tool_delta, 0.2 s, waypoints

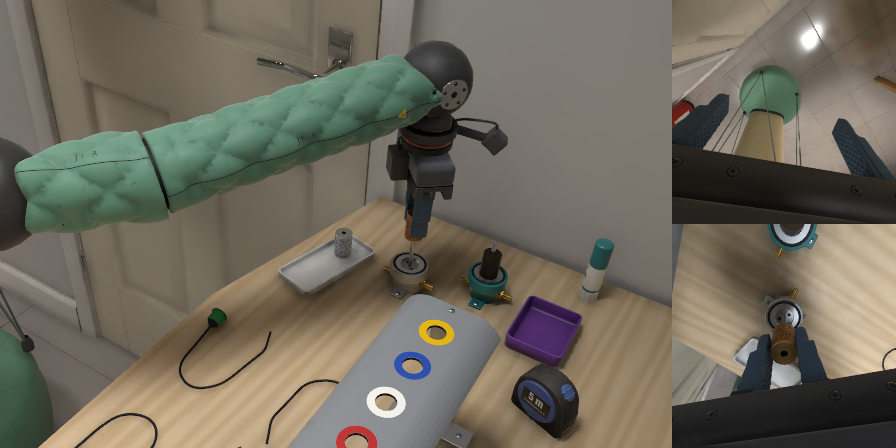R 132 597 796, 0 100 1, 16 1 -99, 24. L -434 345 1126, 0 100 0, 16 0 -99, 110. Camera 710, 3 61 79, 100 -4 0

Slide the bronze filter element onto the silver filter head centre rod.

R500500502500500500476 L500500500
